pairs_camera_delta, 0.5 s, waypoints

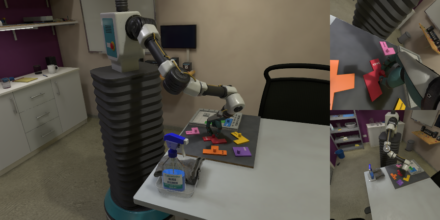R 261 127 1279, 5 92 39, -70 -25 67, 20, tips 15 29 124, 23 64 125, 6 65 125, -10 40 66, -21 39 59. Base. Camera 664, -5 -92 -38

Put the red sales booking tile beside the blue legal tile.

position x=+0 y=+6 z=+2 rotation rx=-0.1 ry=+0.0 rz=-0.1 grip=-14 thumb thumb_x=-1 thumb_y=+5 thumb_z=+0 index index_x=+0 index_y=-10 index_z=+0 middle middle_x=+0 middle_y=-9 middle_z=+0 ring ring_x=+0 ring_y=+0 ring_z=+0 little little_x=+0 little_y=+0 little_z=+0 | base forward=+0 left=+0 turn_left=+0.0
